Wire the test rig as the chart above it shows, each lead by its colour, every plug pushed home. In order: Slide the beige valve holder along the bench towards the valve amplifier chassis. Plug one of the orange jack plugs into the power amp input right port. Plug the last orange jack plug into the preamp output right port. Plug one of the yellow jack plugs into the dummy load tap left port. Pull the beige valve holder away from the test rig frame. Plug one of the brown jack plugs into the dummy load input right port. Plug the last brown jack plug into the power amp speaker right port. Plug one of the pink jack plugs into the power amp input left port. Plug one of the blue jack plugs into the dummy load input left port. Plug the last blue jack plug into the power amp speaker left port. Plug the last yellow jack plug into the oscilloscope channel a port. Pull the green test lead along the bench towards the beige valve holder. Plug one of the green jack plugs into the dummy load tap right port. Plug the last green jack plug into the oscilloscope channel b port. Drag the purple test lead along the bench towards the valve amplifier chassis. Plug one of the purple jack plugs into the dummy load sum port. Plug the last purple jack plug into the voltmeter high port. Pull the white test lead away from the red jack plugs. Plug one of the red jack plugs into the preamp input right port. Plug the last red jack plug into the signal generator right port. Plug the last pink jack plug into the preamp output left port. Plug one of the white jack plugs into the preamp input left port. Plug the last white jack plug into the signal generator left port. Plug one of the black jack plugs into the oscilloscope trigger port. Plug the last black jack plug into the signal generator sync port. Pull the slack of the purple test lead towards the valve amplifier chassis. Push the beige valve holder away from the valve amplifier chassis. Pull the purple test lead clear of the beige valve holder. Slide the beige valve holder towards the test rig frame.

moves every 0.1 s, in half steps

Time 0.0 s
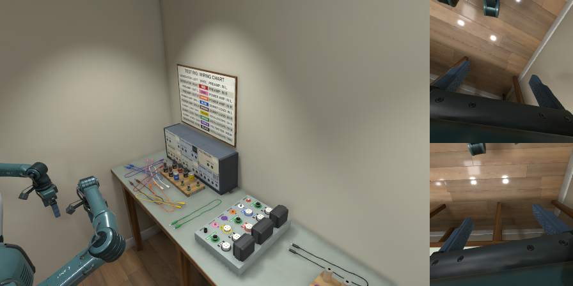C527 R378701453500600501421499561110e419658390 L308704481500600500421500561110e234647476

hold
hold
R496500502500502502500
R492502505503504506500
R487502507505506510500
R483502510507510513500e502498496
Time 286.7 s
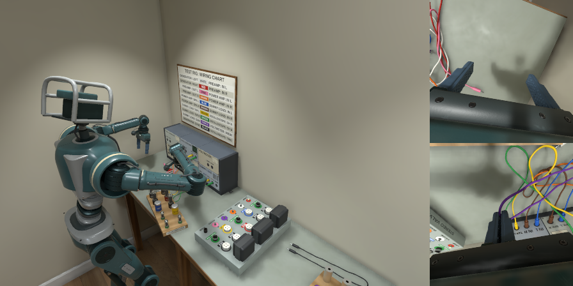C527 R459709553520597517435500576003e478662475 L370711640485598486430500572098e312664614

R522486482
R515492489
R506496495
R502498498
hold
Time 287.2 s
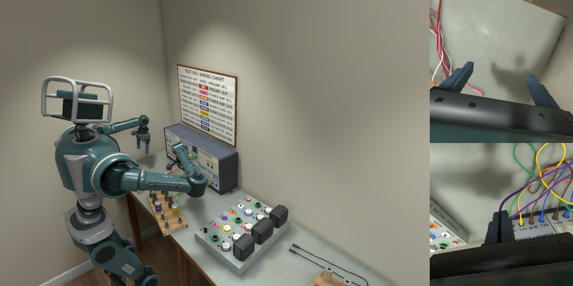C527 R463707550520597517435500576003e479661471 L370711640485598486430500572098e312664614

R500500500
hold
hold
hold
R504492496
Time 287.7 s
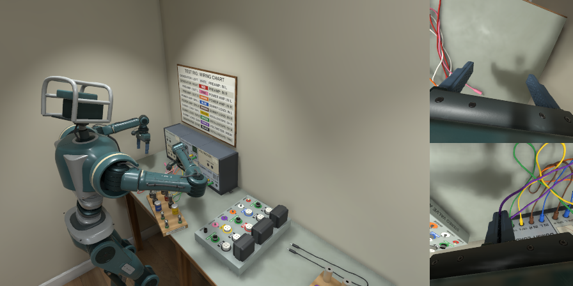C527 R463707550520597517435500576003e479661471 L370711640485598486430500572098e312664614

R507482491502498500500
R513468487502496500500
R516458482500494500500
R518450482502492498500
R515448485502490498500
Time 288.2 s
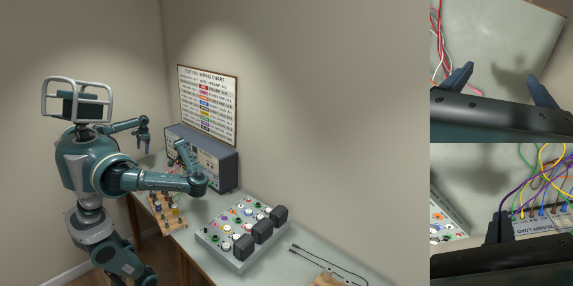C527 R466698547520596519431500573003e481656466 L370711640485598486430500572098e312664614

R509444491502486498500
R504442498504480496500
R500438502504476496500
R498440504504476498500e504468496
R499440506504476498500
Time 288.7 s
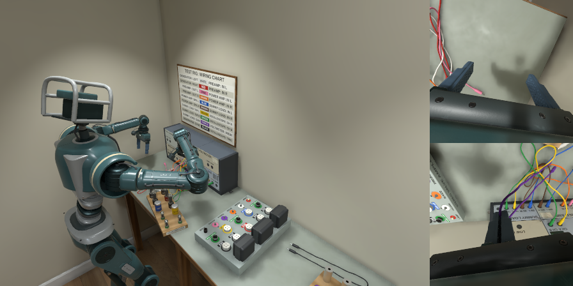C527 R467682546518595526419500558003e482649463 L370711640485598486430500572098e312664614

R499440506506474495500
R498442504506472497500
R498444504506468497500
R501446506506466497500
R501448506504466498500
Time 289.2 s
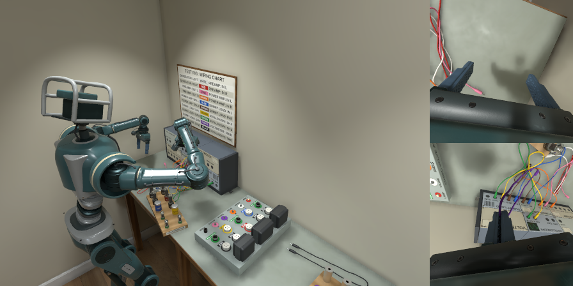C527 R467666547512593535405500533003e483643462 L370711640485598486430500572098e312664614

R500450504504468500500
R498452504506470499500
R500464504504476500500
R500478502502484500500
R500490502
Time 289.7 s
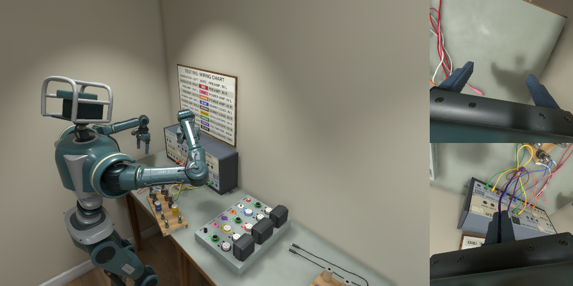C527 R467655548503592540400500508003e483640462 L370711640485598486430500572098e312664614

R500496500502498500500
hold
hold
hold
R494494505
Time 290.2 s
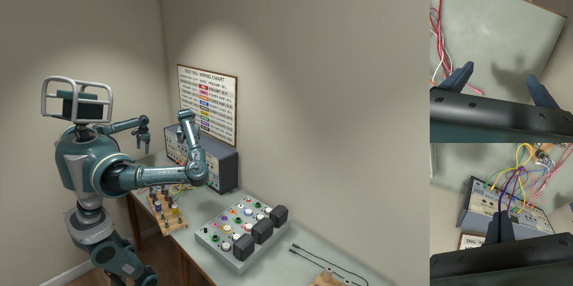C527 R467654548503591541400500507003e483640462 L370711640485598486430500572098e312664614

R485484511502498500500
R474472521504494500500
R466462525504492500500
R463458530506492499500
R463454530508492499500
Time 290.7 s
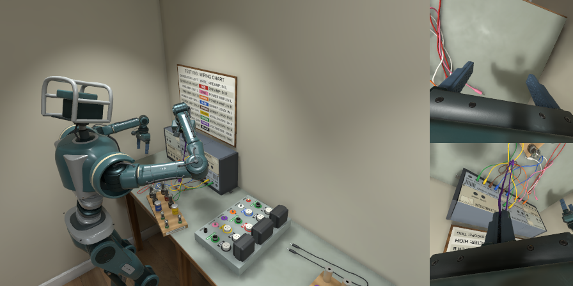C527 R459646554501590544400500502003e482637469 L370711640485598486430500572098e312664614

R466450523508490499500e493470529
R477448516506488499500
R495454507506484499500
R514462497506482501500
R533478483504480502500
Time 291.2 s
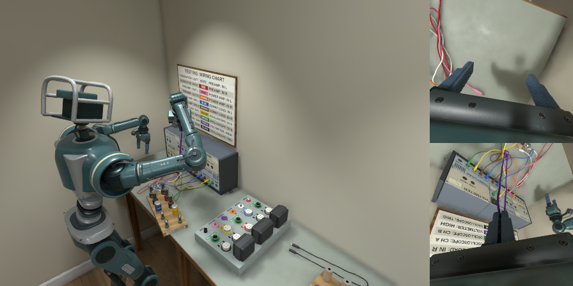C527 R456634557495587549401500489003e481631474 L370711640485598486430500572098e312664614

R546494476500478500500
R556504471500478500500
R558508471500478500500
R556514475500478500500
R554518481498476498500
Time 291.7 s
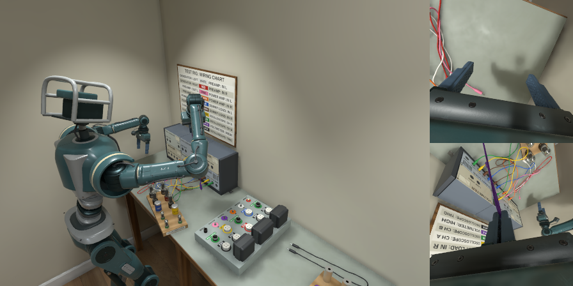C527 R470634550484586548405500468003e482635466 L370711640485598486430500572098e312664614

R551526487496476498500
R548530494496478498500
R548534498498478498500
R546534498498478496500
R544534498498478496500
